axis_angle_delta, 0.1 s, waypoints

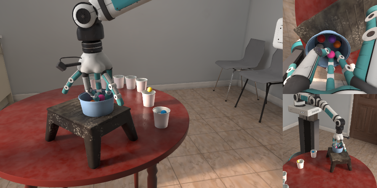R 311 699 175, 5 -4 -100, 78 -62 6, 26, tips 0 -10 147, 112 -36 129, 14 21 155, -13 24 156, -111 -36 130. Camera -364 678 427, 92 -17 -35, -18 -98 -1

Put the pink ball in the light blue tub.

position: 0.0 0.1 -1.9; rotation: 0.74 0.40 0.54 1.0; gripper: 2.3; thumb: 0.0 0.0 -0.1; index: 0.0 0.0 0.0; middle: 0.0 -0.1 0.0; ring: 0.0 -0.1 0.0; little: 0.0 0.0 0.0
